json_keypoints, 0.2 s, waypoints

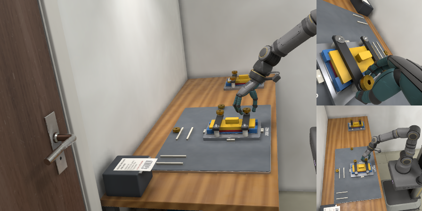R 395 -73 832, -2 0 -100, 93 37 -2, 35, tips 13 15 105, 20 63 105, 5 63 105. Base. Camera 285 1287 1338, 30 -90 -31, -95 -27 -14
{"arm": {"points": [397.5, -73.2, 952.1, 369.0, -83.4, 832.7, 420.5, -62.9, 831.6], "thumb": [12.6, 15.2, 104.5], "index": [19.5, 63.3, 104.8], "middle": [5.4, 63.0, 104.8]}, "base": [0.0, 0.0, 0.000]}

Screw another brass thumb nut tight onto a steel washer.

{"arm": {"points": [396.7, -73.9, 954.1, 381.6, -97.5, 834.1, 411.2, -50.8, 834.0], "thumb": [12.4, 15.2, 104.5], "index": [19.5, 63.5, 104.8], "middle": [5.5, 63.1, 104.8]}, "base": [-0.1, -0.1, 0.000]}
